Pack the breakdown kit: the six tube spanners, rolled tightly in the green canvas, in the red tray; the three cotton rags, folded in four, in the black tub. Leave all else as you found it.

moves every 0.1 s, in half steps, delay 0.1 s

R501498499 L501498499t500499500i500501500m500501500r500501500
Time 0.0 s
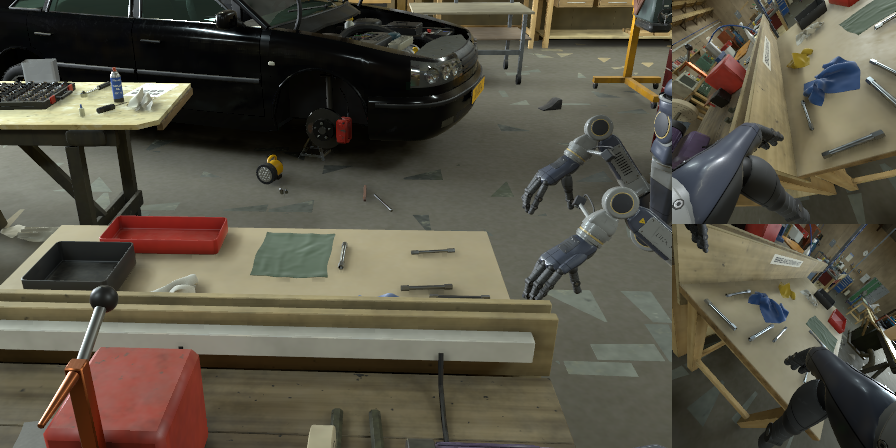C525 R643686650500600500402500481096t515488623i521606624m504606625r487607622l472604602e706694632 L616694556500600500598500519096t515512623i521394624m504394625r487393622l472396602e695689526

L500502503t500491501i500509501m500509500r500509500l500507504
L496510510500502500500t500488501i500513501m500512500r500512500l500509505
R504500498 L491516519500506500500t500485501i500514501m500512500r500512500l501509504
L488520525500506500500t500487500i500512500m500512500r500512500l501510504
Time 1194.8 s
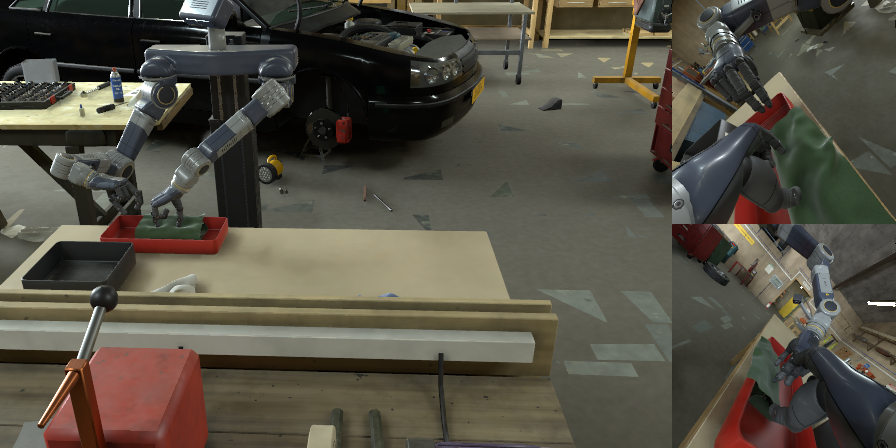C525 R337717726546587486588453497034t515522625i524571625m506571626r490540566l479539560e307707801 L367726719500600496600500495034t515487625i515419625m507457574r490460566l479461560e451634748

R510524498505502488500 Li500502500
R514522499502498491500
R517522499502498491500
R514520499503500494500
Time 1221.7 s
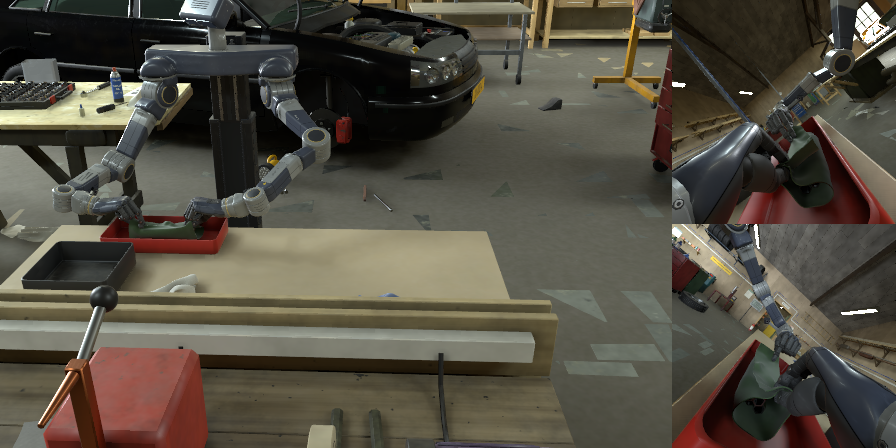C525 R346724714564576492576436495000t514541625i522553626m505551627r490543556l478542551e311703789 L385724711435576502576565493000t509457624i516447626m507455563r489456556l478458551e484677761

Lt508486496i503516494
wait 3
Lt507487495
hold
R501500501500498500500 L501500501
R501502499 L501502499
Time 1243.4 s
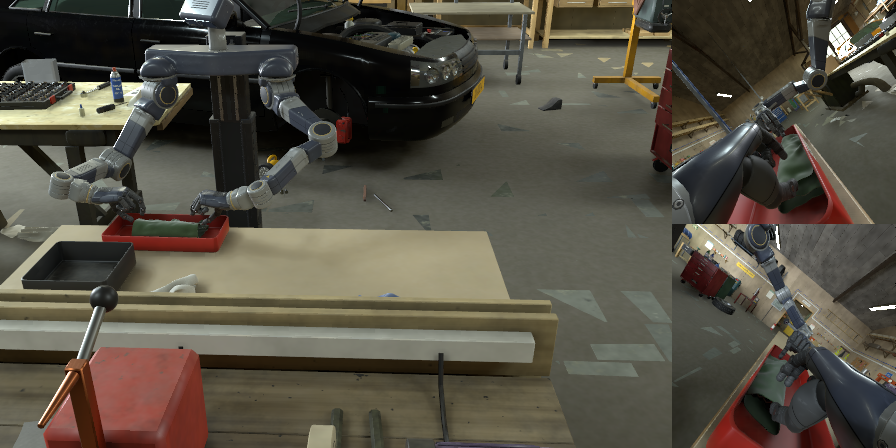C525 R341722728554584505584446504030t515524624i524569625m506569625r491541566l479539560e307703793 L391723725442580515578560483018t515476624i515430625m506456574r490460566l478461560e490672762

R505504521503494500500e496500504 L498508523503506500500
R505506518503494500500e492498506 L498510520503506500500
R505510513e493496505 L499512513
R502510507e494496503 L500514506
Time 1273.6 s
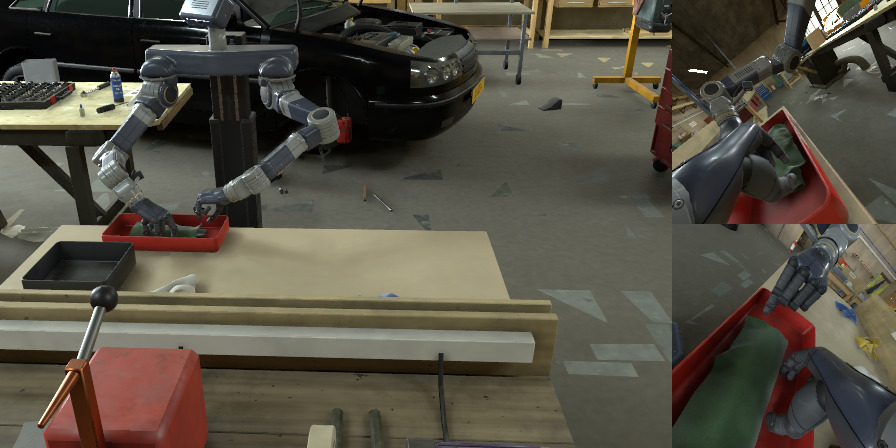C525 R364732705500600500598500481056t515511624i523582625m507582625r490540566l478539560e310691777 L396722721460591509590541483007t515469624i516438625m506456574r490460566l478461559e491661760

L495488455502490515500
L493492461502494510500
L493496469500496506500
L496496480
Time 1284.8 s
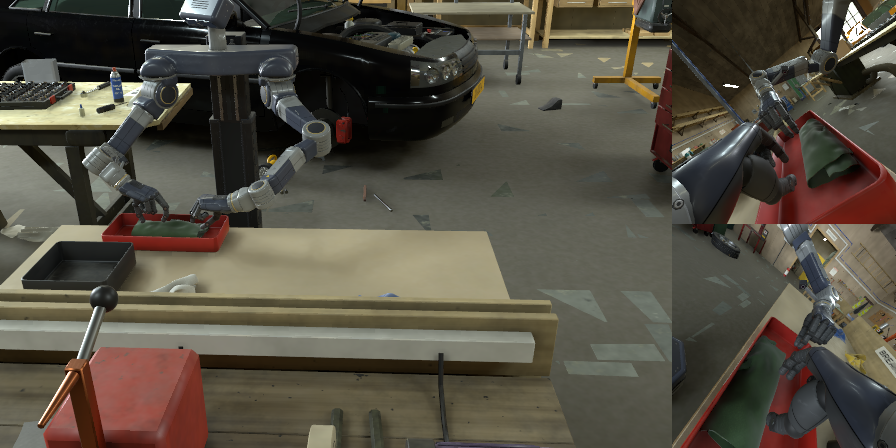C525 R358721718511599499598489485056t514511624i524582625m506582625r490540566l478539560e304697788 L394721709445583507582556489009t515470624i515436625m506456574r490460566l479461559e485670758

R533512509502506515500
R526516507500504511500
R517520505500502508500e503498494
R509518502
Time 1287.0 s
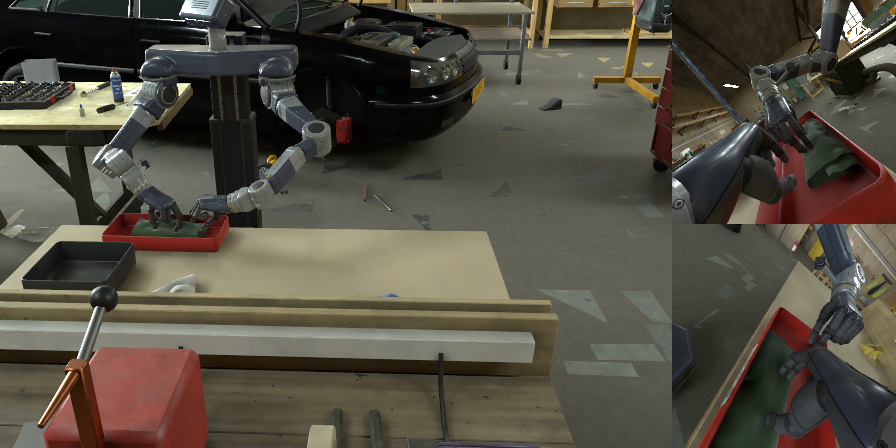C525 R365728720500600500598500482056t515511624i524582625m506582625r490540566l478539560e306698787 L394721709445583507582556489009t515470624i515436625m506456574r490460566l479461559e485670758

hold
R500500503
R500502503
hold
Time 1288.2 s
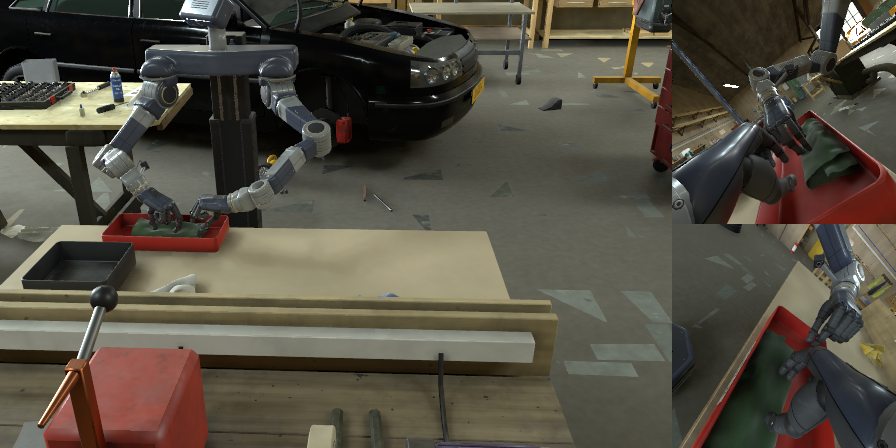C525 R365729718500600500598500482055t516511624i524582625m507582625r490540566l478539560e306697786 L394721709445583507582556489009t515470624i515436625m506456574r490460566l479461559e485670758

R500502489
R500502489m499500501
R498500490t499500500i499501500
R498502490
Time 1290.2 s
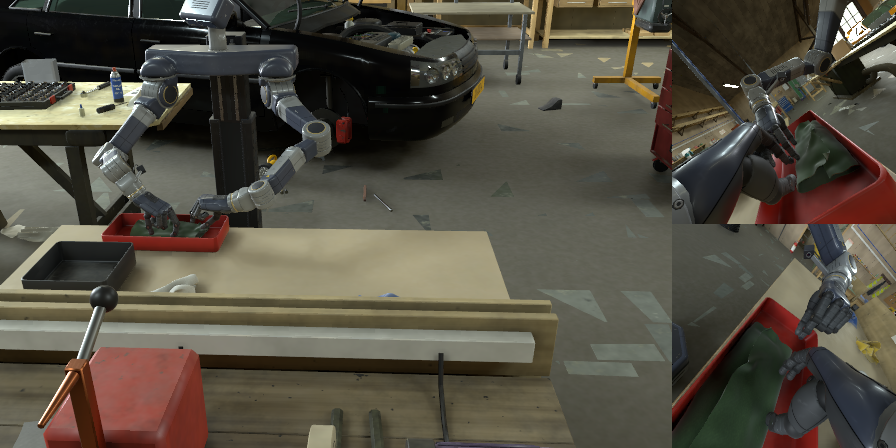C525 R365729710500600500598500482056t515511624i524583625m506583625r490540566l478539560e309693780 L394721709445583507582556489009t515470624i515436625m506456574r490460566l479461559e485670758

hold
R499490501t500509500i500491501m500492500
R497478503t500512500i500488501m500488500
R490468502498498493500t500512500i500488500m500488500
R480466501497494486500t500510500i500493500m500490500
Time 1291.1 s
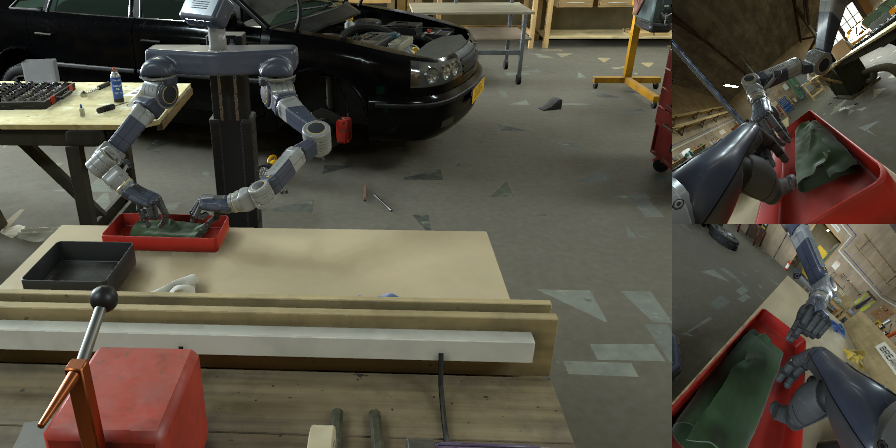C525 R358721710515599498598485487025t515526624i524566625m506566625r490540566l478539560e305694783 L394721709445583507582556489009t515470624i515436625m506456574r490460566l479461559e485670758

R458496505498492476500t500503500i500498500m500498500r500501500l501500500
R459496503498494476500t500508498i499495499m500496499r500500498l500500499
R459498503498494476500t499493502i501503501m500504502r500500501l500500501
R458500505498494476500
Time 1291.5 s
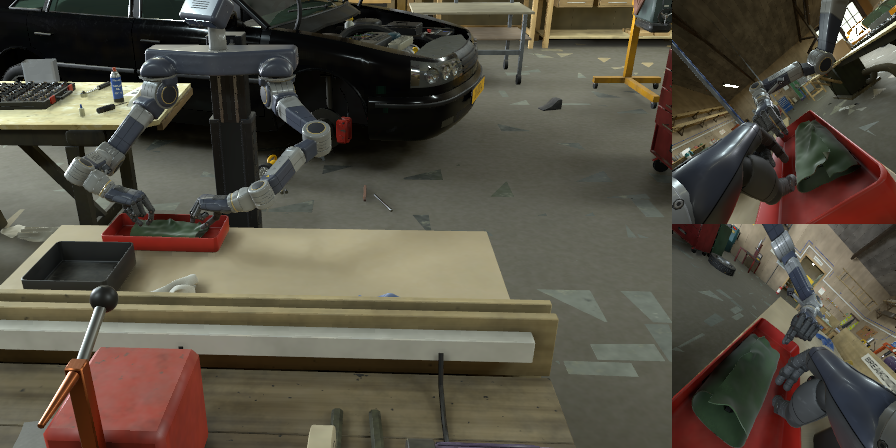C525 R349720710533594497594466492011t516535623i523562625m506562624r490540565l479539559e305695785 L394721709445583507582556489009t515470624i515436625m506456574r490460566l479461559e485670758

R458500505499494477500
R458502505499494480500i500501500
R459504503499494483500
R465506503501494484500
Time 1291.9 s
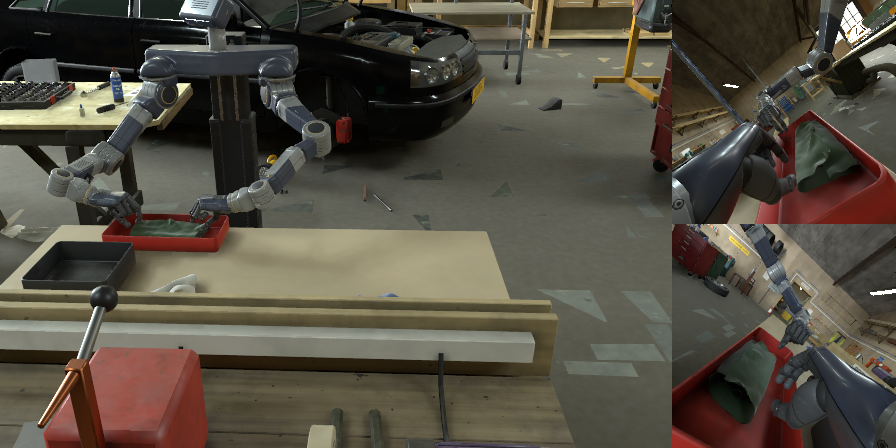C525 R340720711549587498587451497022t515528624i524565625m506566626r490541566l479539559e304693783 L394721709445583507582556489009t515470624i515436625m506456574r490460566l479461559e485670758

R473504502500496489500
R483502504500498492500
hold
hold
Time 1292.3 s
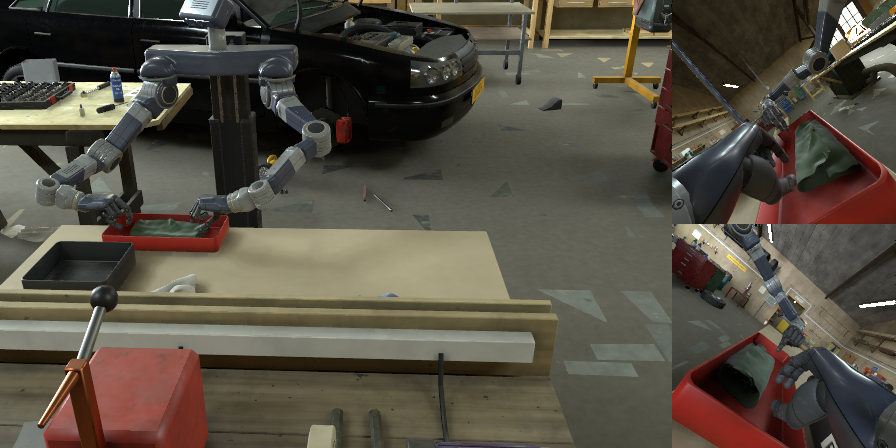C525 R335721711556583499583444499022t515528624i524565625m506566626r490541566l479539559e304690781 L394721709445583507582556489009t515470624i515436625m506456574r490460566l479461559e485670758

hold
hold
hold
R501500501
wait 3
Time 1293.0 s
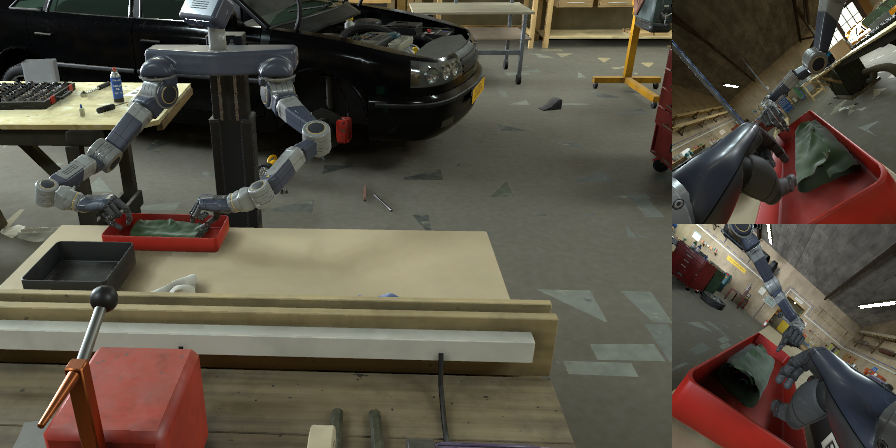C525 R335721711556583499583444499022t515528624i524565625m506566626r490541566l479539559e304690780 L394721709445583507582556489009t515470624i515436625m506456574r490460566l479461559e485670758

R506496508t500492500i500509500m500508500e495500506 L497496506500498500500t500509500i499492500
R511494515500502500500t500484500i500517500m500516500 L493494510500496500500t500517500i499483500
R515490522500504500500t500478500i500522500m500522500 L491494513500494500500t500524500i500477500
R518488525500506500500 L491492513500494500500
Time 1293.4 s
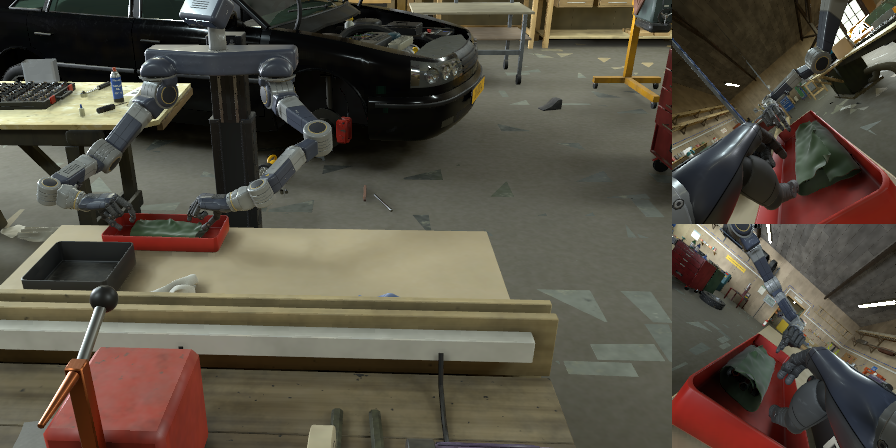C525 R337720713556583498583444498053t515513625i524581625m506581626r490541566l479539559e303693785 L392720710444583506583556492033t515486624i515420626m506456574r490460566l479461559e487670759

R518488525500506500500 L489492515499492501500
R518488525500506500500 L488492513499492501500
R518490525500506500500 L488494513500492500500
R518494525500504500500 L491498513500492500500
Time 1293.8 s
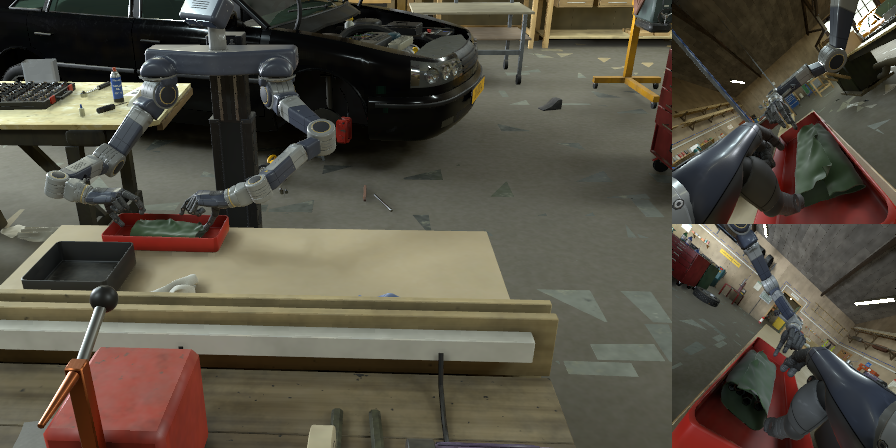C525 R341718718555583496583445494070t515504624i524589625m506589626r490541566l479539559e303699792 L389719712444583503583556496047t515496624i515411626m506456574r490460566l479461559e489670761

R515504522 L493506513
R512514522500502500500 L495514512
R511520521 L495520509
R511522518 L493522510499500499500
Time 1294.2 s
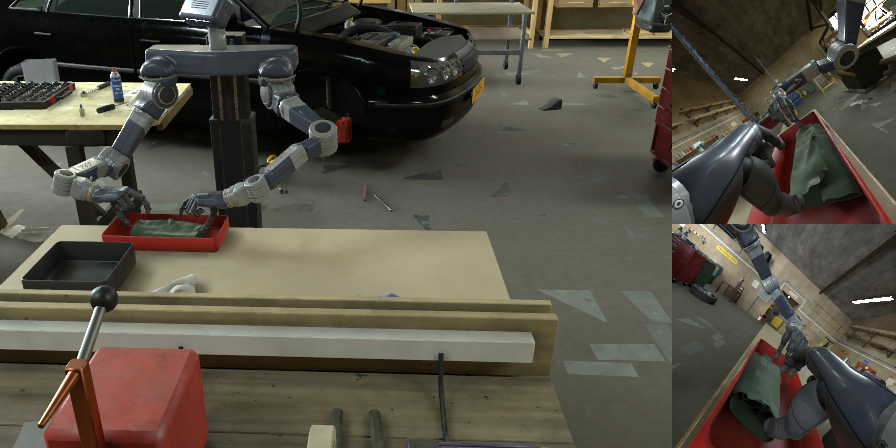C525 R344721722555583495583445492070t515504624i524589625m506589626r490541566l479539559e305704797 L388722714444583502583556498047t515496624i515411626m506456574r490460566l479461559e490672762

R513520515 L491520510
R517520511 L486516509
R520516508 L483512506
R521512503 L482508505
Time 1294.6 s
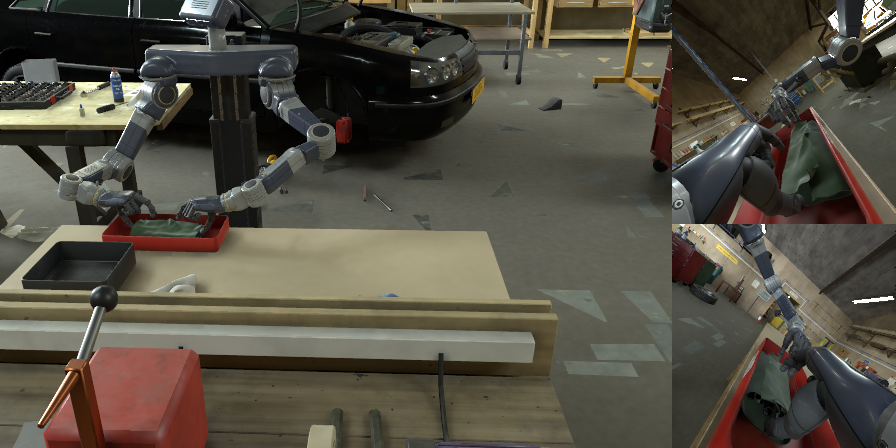C525 R347725724555583495583445492070t515504624i524589625m506589626r490541566l479539559e307707800 L385726716444583501583556498047t515496624i515411626m506456574r490460566l479461559e488674762

R517508502 L486506503
R511506502 L490504505
R506502503
hold
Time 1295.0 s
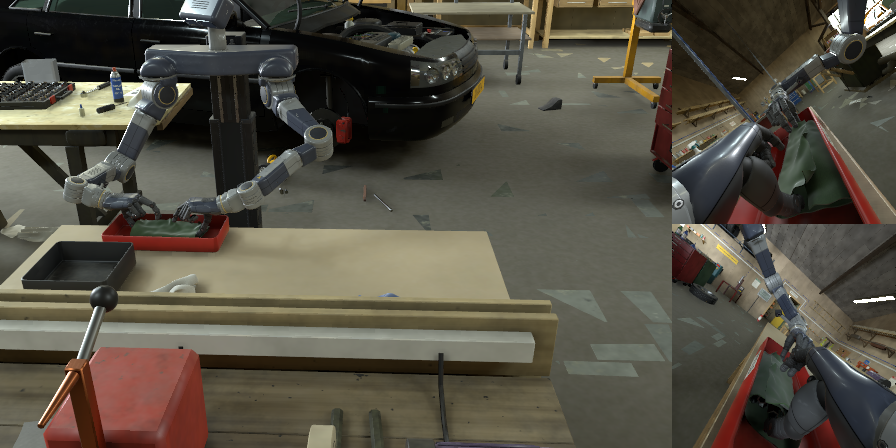C525 R350727725555583495583445492070t515504624i524589625m506589626r490541566l479539559e309708800 L383727716444583501583556498047t515496624i515411626m506456574r490460566l479461559e486675761

L501498501
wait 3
R501502501 L501502501
R501504501
R500504503 L500504503
R500504503
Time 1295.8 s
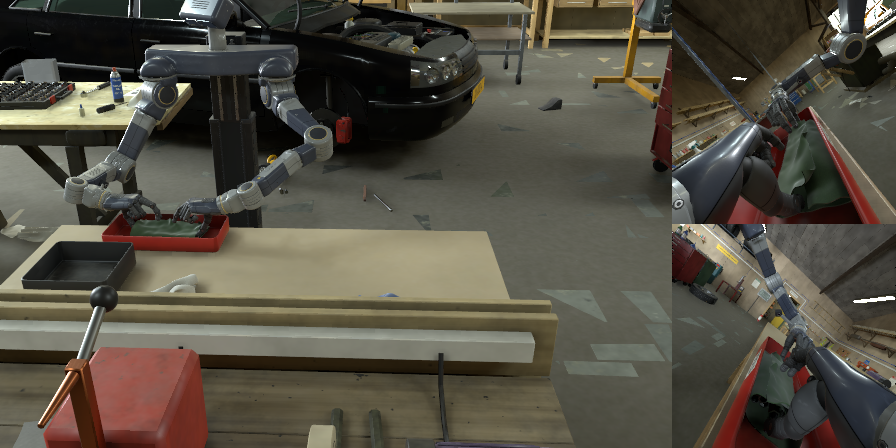C525 R350727724555583495583445492070t515504624i524589625m506589626r490541566l479539559e309708800 L383727716444583501583556498047t515496624i515411626m506456574r490460566l479461559e486675761

R500506503 L500502503
R503506503 L500504503
Rt501498500
Rt501497500 L500502500
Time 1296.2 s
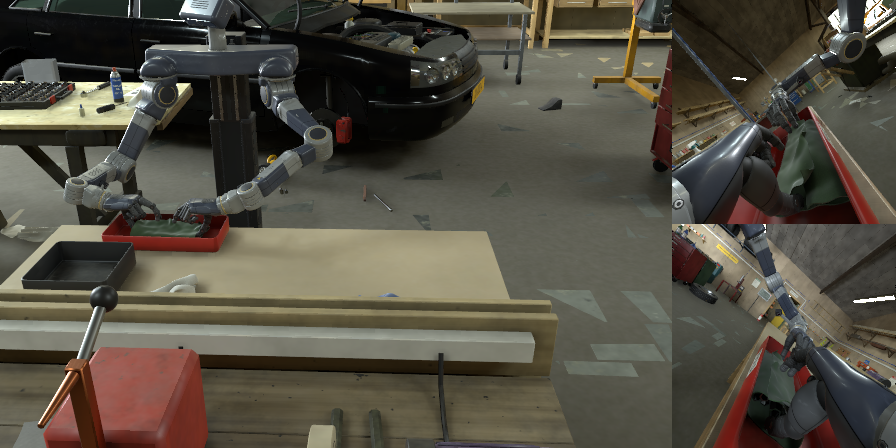C525 R349728725555583495583445492067t514507624i524589625m506589626r490541566l479539559e309708800 L383728716444583501583556498046t514495624i515411626m506456574r490460566l479461559e486676761

Rt501496500
R501502501 Lt501501501
Rt501495500
Lt501502500
Rt501495500
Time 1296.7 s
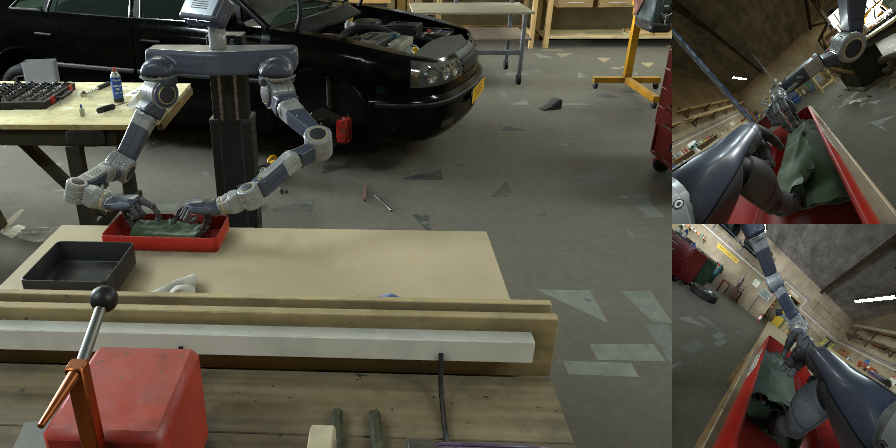C525 R350728725555583495583445492068t515506625i524589625m506589626r490541566l479539559e309708800 L383728716445583501583555498045t515494625i515411626m506456574r490460566l479461559e486675761

Rt501494500 Lt500503500
Lt500503500
Lt500504500
R501504501t501494499
Rt501493499 Lt500504499
R501502499 L500502500
R501502496 L500502497t500504499
R500502494t501493499 L500500494
R498502493t499493499 L500502492t500504500
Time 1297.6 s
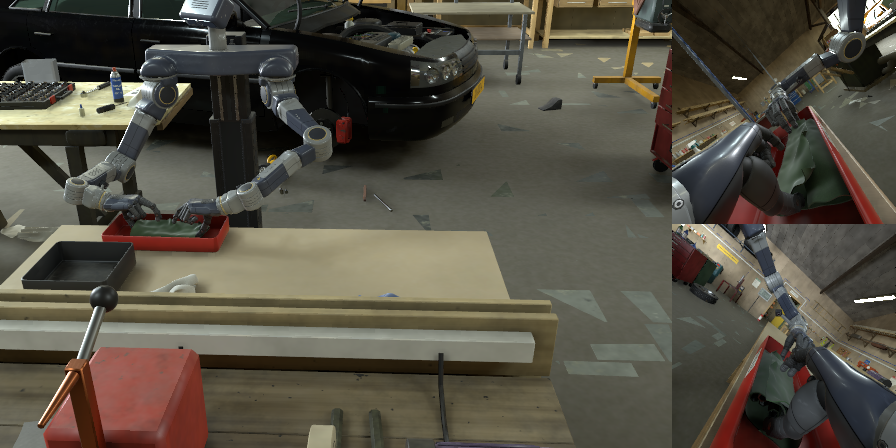C525 R350728724555583495583445492070t517504624i524589625m506589626r490541566l479539559e309707799 L382728715444583501583556498046t516495624i515411626m506456574r490460566l479461559e485675761

R500504492 L501502490t499504500
R501504490 L500502489
R501504490t497495500 L500502489
R500504489t496495500 L501504487t497504500
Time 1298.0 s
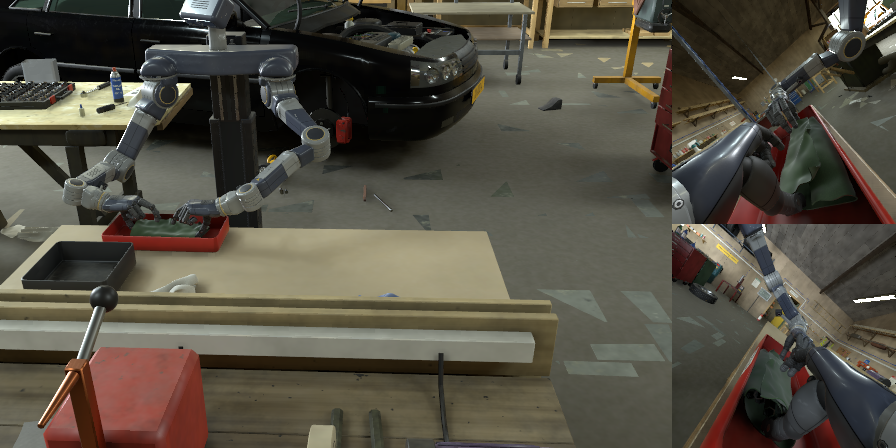C525 R349728722555583495583445492071t518503624i524589625m506589626r490541566l479539559e308706797 L382727713444583501583556498047t517496624i515411626m506456574r490460566l479461559e484675760

R500504489 L501504487
R500504489t495495499 L500504489t496504499
R501504487 L500504489
R501504487 L501504487
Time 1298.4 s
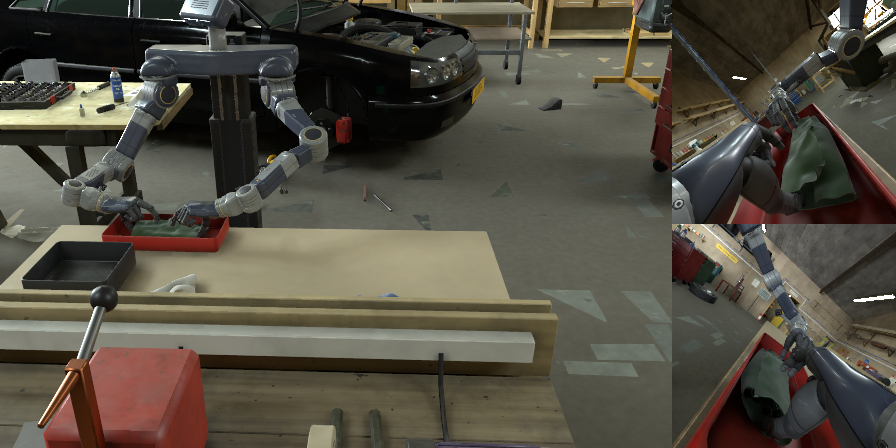C525 R349728719555583495583445492070t516504624i524589625m506589626r490541566l479539559e308704794 L382728711444583501583556498046t516495624i515411626m506456574r490460566l479461559e482675759

R500502489t496495500 L501502487
R501502490t496495500 L500502489
R501504490t496496500 L500502489t498505500
R500504492 L500502489
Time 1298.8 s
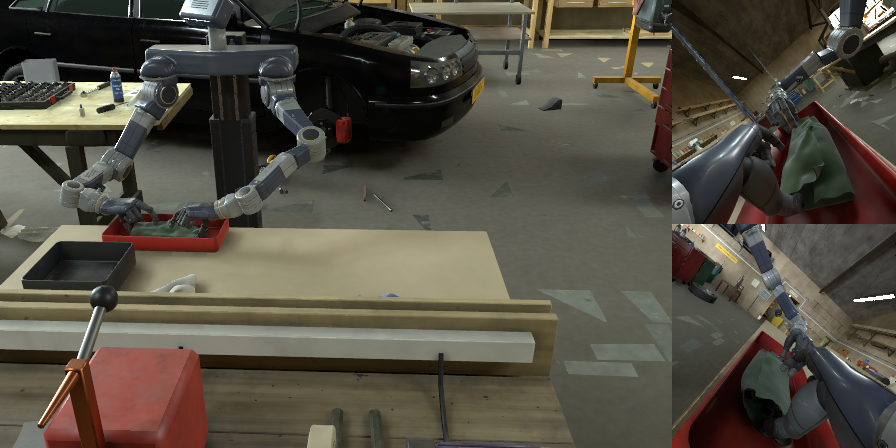C525 R349727716555583495583445492070t515504625i524589625m506589626r490541566l479539559e308703792 L382728708444583501583556498046t516496624i515411626m506456574r490460566l479461559e480675758

R500502492 L501502490
R501502493 L501502493t499505500
R501504493 L501502493
Rt498496499 L500502494
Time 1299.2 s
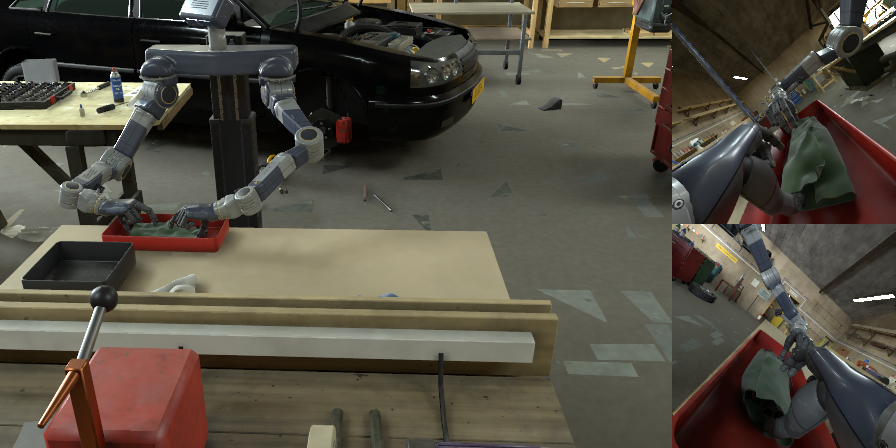C525 R349727715555583495583445492070t514504625i524589625m506589626r490541566l479539559e308702790 L382727706444583501583556498047t517496625i515411626m506456574r490460566l479461559e479675757

R501502499
L501502499t498504499
Rt499496499
R500502500
hold
Lt498503500
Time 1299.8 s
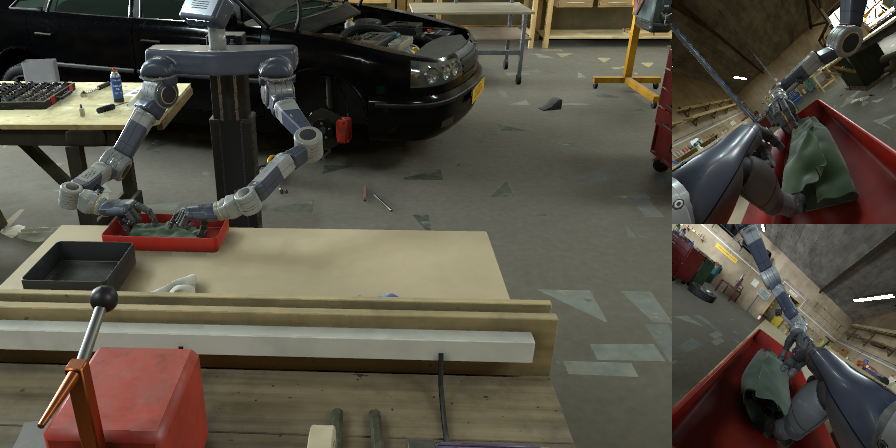C525 R349728714555583495583445492070t514504624i524589625m506589626r490541566l479539559e308702790 L382727706444583501583556498048t517497624i515411626m506456574r490460566l479461559e478675757

Rt499497500 Lt498502500
Rt500508500i500491500m500492499 L503502500t498492500i500508500
R497500503499498499500t500512500i500487500m500488499 L507500498500502503500t498488500i500511500
R493500505t500512500i500488500m500488500 L511498500502502504500t498488500i500511500
R489496506500496500500t501511500i500488500m500488500 L514498502500502503500t499489500i500512500
R486494506500496500500t500510500i500495500m500496500 L519498506500502503500t500491500i500505500
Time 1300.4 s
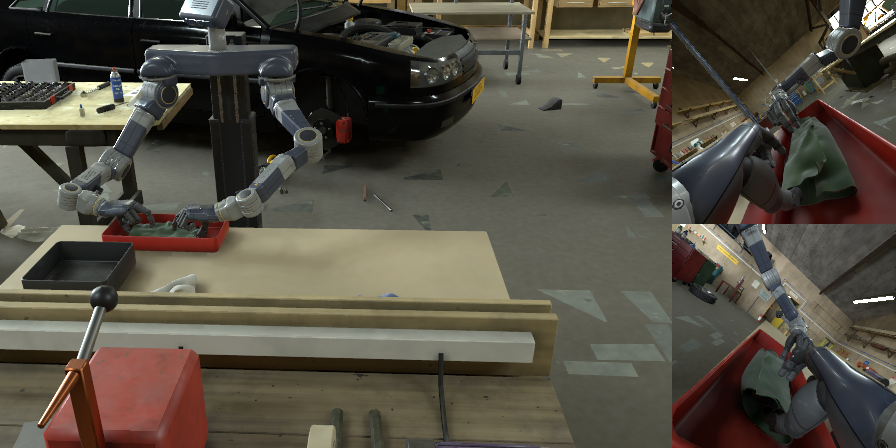C525 R348728714556583495583444493046t515515624i524576625m506577625r490541566l479539559e308701790 L383728705443582502582557497030t515485624i515423626m506456574r490460566l479461559e479676757

R485494508i500495500m500495500 L520496508500504503500t500497500i500502500
R486494509500498500500t500502500m500497500 L519496509t501495499i501509498m500500499r500500499l500500499
R489494509500496500500t500498500i500499500m501500500 L519498512499502501500t500499500i500503500m499500500r499500500l501500500
R491494510t501506499i499496499m500497499r500500499l500500499 L516498515500502503500t500494499i500507499r500500499
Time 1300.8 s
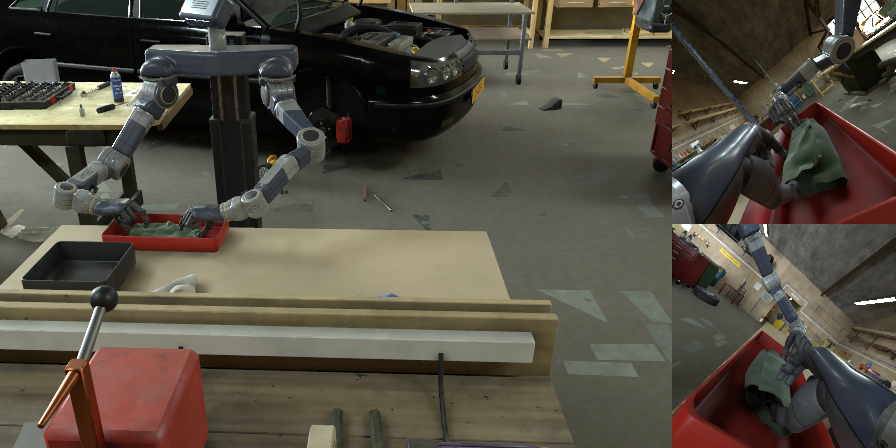C525 R345727716556583496583444495032t515523624i524569625m506571625r490541566l479539559e307700789 L387727707442581503581558496018t516478624i516432625m506456574r490460566l478461559e482676759

R492492512500496503500t500502500i500499500m500499500r500499500l500500501 L513498518500502503500t501485497i502514497m500500497r500499498l500500498
R495494512t501506499i500497499m500497499r500500499l500500499 L511498518t499500500i499498500m500500501r500500501l500500501
R498494511500496500500t500498501i500501501m500501501r500500501l500500501 L508500518500504500500t499505501i499493501r500500501l500500501
R499496513t500499501i500502501m500500501 L509500517501504501500t499508502m500500502
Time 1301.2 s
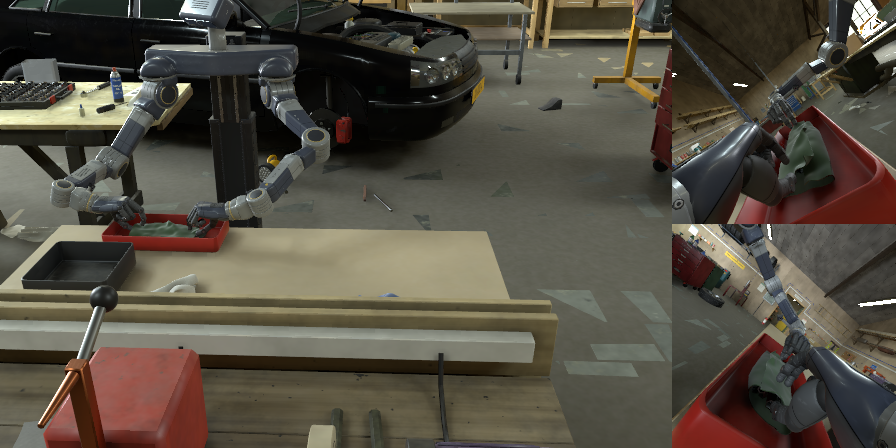C525 R343726718555584498583445497026t515526624i524567625m506569624r490540565l479539559e306700790 L390727710441581504580559495009t515471623i516436624m506457573r490460565l479461559e485677761

R499496510500498500500 L508502515500504503500
R499498507499498501500i500501500 L505502513
R499498507 L503502511
R500498506500498500500 L502500510
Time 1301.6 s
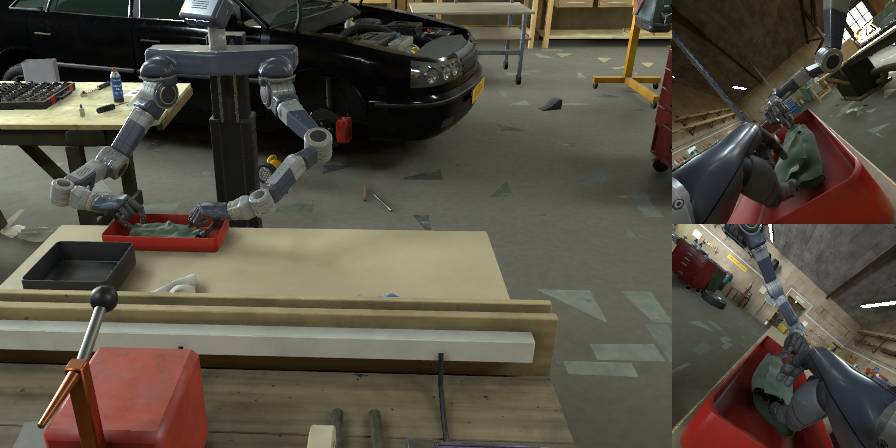C525 R342725719555584498584445499030t515525625i524569626m506569626r490540566l478539560e306700791 L391727713440580505579560493018t515477624i515430625m506457574r490460566l479461560e486678762

R502500507
L499498504
hold
L500500503
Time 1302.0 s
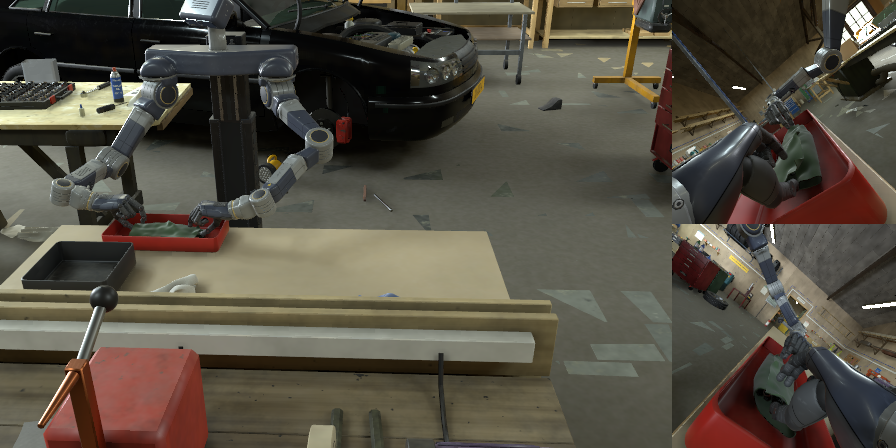C525 R342725720555583499583445500030t515525625i524569626m506569626r490540566l478539560e306701791 L391728714440580505579560493018t515477624i515430625m506457574r490460566l479461560e487678762

hold
hold
hold
R503498503 L499498501
R506498503501500501500 L496498502
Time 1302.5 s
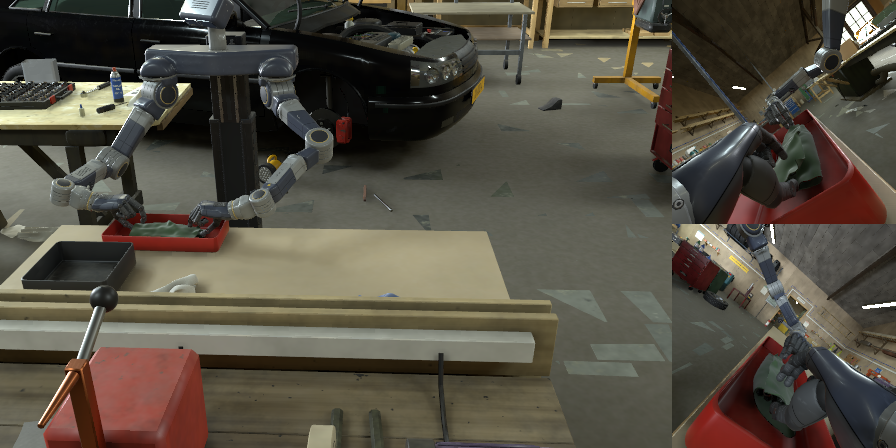C525 R343725720555583499583445500030t515525625i524569626m506569626r490540566l478539560e306701791 L391728714440580505579560493018t515477624i515430625m506457574r490460566l479461560e486678762

R507498504 L493496502
R509498502 L492496500501502501500
R507498501 L492498500
R506498503 L493498502500500500500
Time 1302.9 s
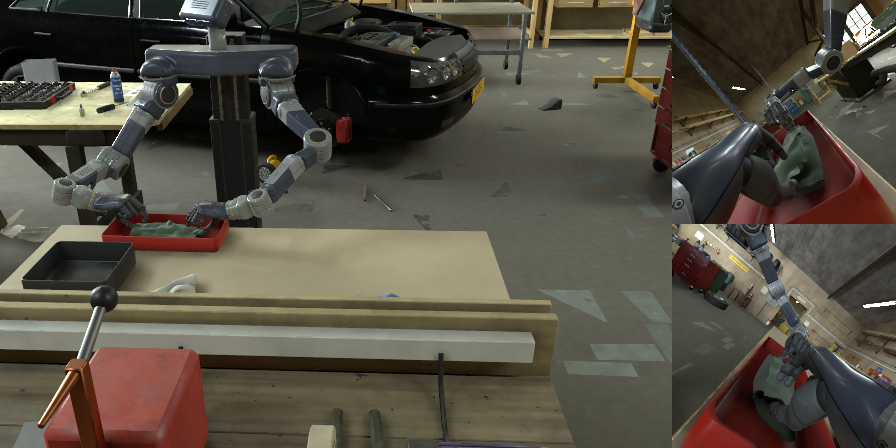C525 R344725720555584500584445499030t515525625i524569626m506569626r490540566l478539560e306701791 L389727713440579506579561492018t515477624i515430625m506457574r490460566l479461560e485678761

R506498503 L494498503
L497498503
L497498503
hold
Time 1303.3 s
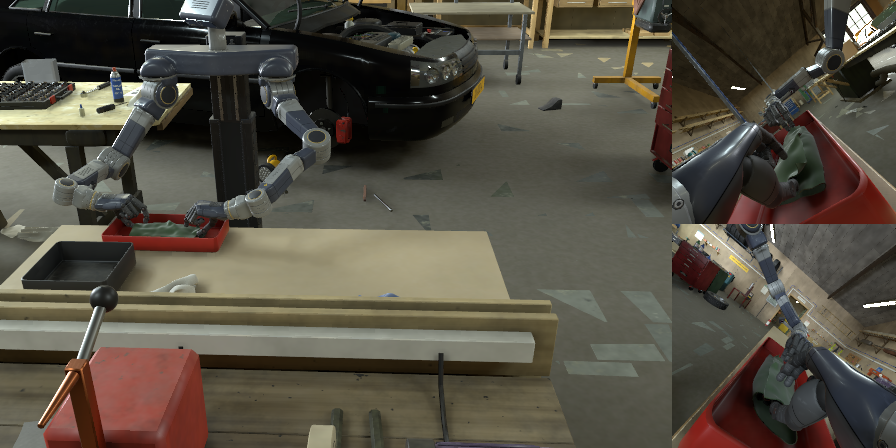C525 R345725720555584500584445499030t515525625i524569626m506569626r490540566l478539560e306701791 L388727713440580506579561492018t515477624i515430625m506457574r490460566l479461560e484678761

R501498501
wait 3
R500498503t500506500i500494500m500494500 L503498503t500494500i499504500
R497498503499500501500 L504496501
R497496503t500506500i500494500m500494500 L504496501t500494500i500504500
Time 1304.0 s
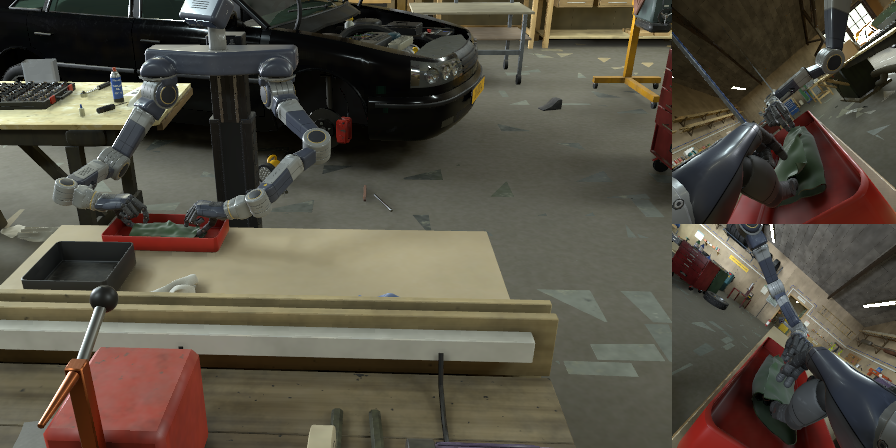C525 R344725720554584499584446499021t515529625i524565626m506565626r490540566l478539560e306701791 L388727713440580506579561492013t515473625i515433625m506457574r490460566l479461560e485678761

R497496503t500505500i500494500m500494500 L504494501t500495500i500505500
Rt500505500i500494500m500494500 L506494503t500496500
R497498503t500505500i500494500m500494500 L506494503t500495500i500505500
R497496503t500506500i500493500m500494500 L504496501t500495500i501505500
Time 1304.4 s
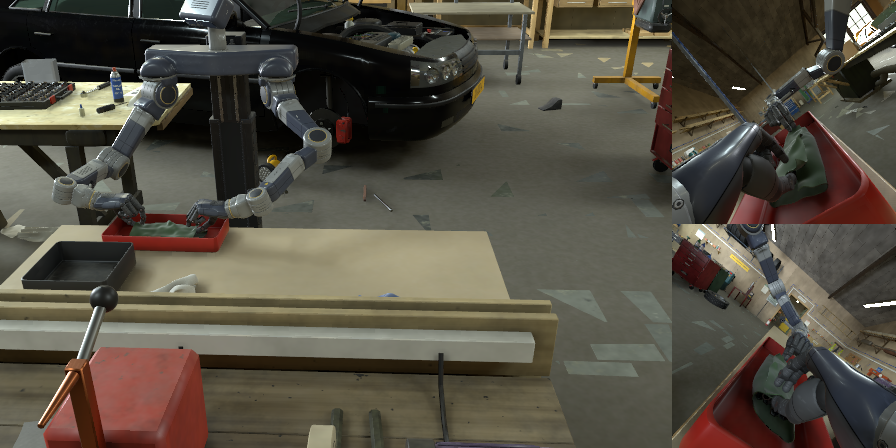C525 R344725720554584499584446500008t515535625i524558626m506558626r490540566l478539560e306701791 L389726713440580506579561492005t515467625i515437625m506457574r490460566l479461560e485677761

R496496502t500506500i500493500m500494500 L504496501t500495500i501505500
Rt500506499i500493499m500494499 L504498501t500495500i501505500
R499502501t500506499i500493498m500494499 L506500503t500495500i500505500
R497502503t500507499m500494499 L506502503t500495500i500505500
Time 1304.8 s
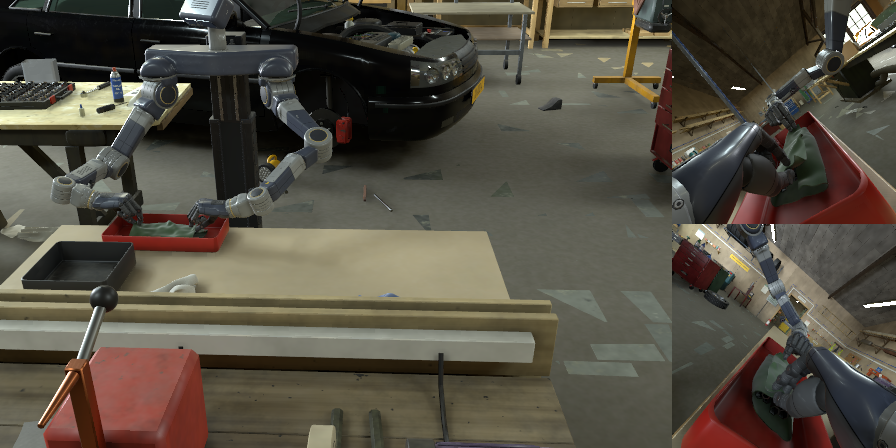C525 R343725720554584499584446500000t515539625i525551626m506552626r490540566l478539560e306701791 L390726713440580506579561492000t515461625i516444626m506457574r490460566l479461560e486677762

R496502502t500505499i499498499m500498499 L506502503t500494500i500505500
Rt501514495i497493498m499494496r500500498l501500498 Lt500494499i501506499
Rt502525489i496488495m498488493r500500497l501500497 L501500501t500493499i501507498
Rt504531485i495484493m498485491 Lt500493497i501508497
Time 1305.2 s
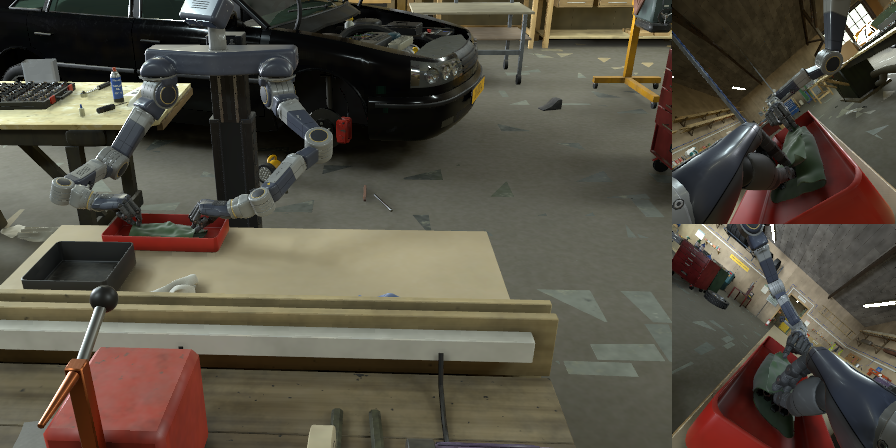C525 R342725720554584499584446499000t514541625i524550625m504551626r490540565l479539558e306700791 L391726713440580506579561492000t515459626i516446626m506457574r490460566l479461560e486677762

Rr500500497l501500497 Lt502482493i504518493m500500498r500500498l500500498
Rr500500497 Lt503473487i505528487m500500497r500500497
Rr500500497l500500498 Lt503470485i502531484m500500497r500500497l501500497
Rr500500497l500500498 Lt505475487i498524487m500500497r500500497
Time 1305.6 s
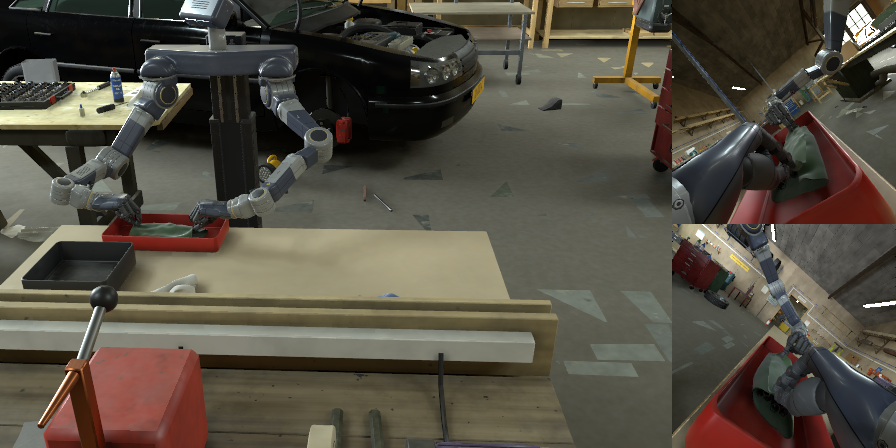C525 R342725720554584499584446500000t515543624i523549625m507551626r490540561l479539555e306700791 L390726713440580506579561492000t508448620i519458622m506456571r490460563l479461557e486677762

Rl500500498 Lt509480490m500500497r500500497l501499498
R500498503r500501497l500501498 Lm500500497r500500497l501500498
Rl500501498 Lt510483492r500500497l500500498
Lm500500497l500500498
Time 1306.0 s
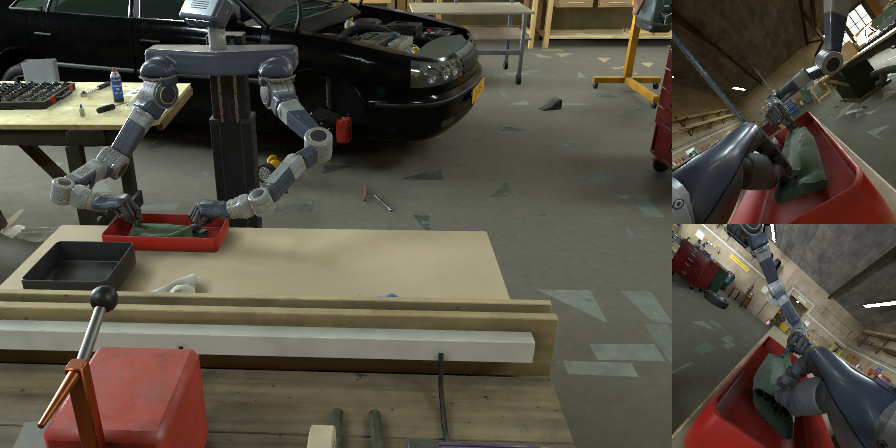C525 R343725720554584499584446500000t515543624i523549625m507551626r491541558l479540553e306701791 L390726713440579506579561492000t507447619i519460621m506455570r490460560l479460555e486677762

Rr499501499l500501499 Lr500499497l500500498
Rr499501499l500501499 L503498500499500499500l500499498
R499496501 L503496500499498499500m500500497l500499498
R499492499500502500500r500501499l500501499 L501492499500498497500r499499499
R500490497 L503488497498496496500l500499499
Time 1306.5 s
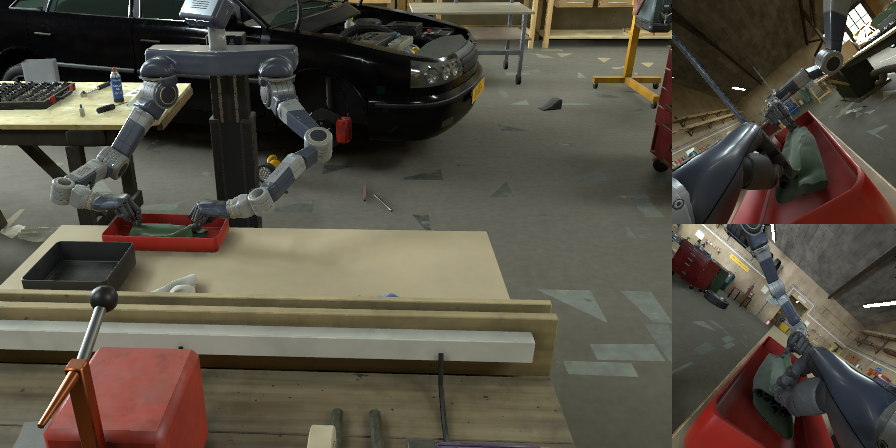C525 R342725720554584499584446499000t515543624i523549625m507551626r490542557l478541551e306701791 L390726713440580506579560493000t507446619i519460621m506453568r490459557l479459552e486677762

R500488497500504500500r500501499 L500486497498496496500m501500497r500499499
R498488496 L501486496498496496500i503516490r500499499
R498488496500504500500 L500484494498496496500t510483493r500498499
R501488493500504500500 L498484496500496497500
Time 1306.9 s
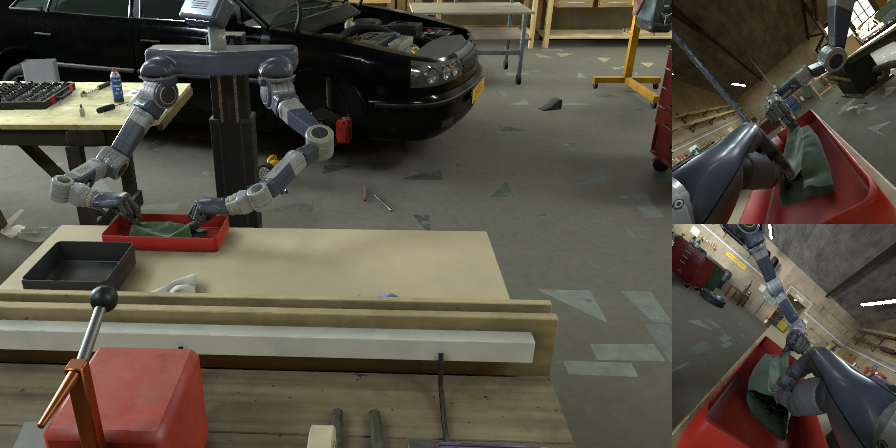C525 R342723719554584498584446497000t515543624i523549625m507551626r490543556l478542551e306700791 L390723712442582503581558495000t508445619i519463620m506452566r490458556l478458551e488674761

R501488493500504500500 L498486496499496499500
R501490493500504500500 L501486496500496500500t510482492
R501490493 L501486496500496500500
R500490492500502500500 L501486496500496500500
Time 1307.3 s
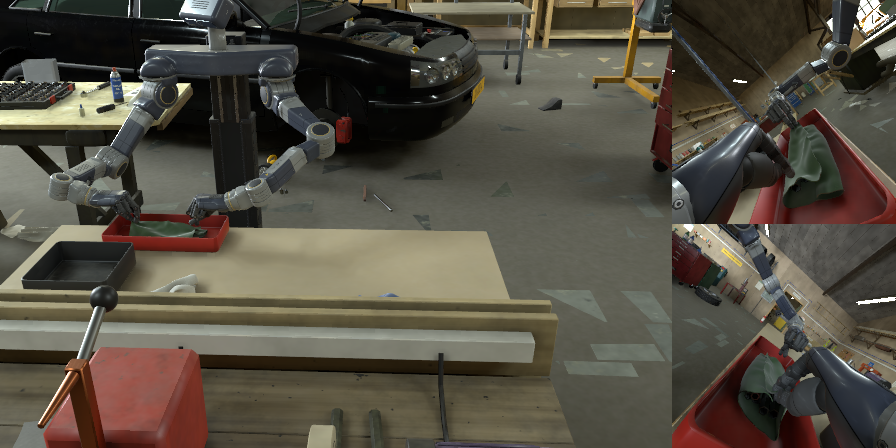C525 R342721717554584497584446494000t515543624i523549625m507551626r490543556l478542551e305699790 L390721710443582502582557497000t508446620i519463620m507452567r490457556l478458551e488672761

R500490492500504500500 L500486494500496500500t509488494i501508495
R500490494500504500500 L500486494m500502499r500500501
R500490494500504500500 L500486497500498500500t509486493i502511494
R500490494 L501484499t508491496i501507497m500500498r500499498l500499499
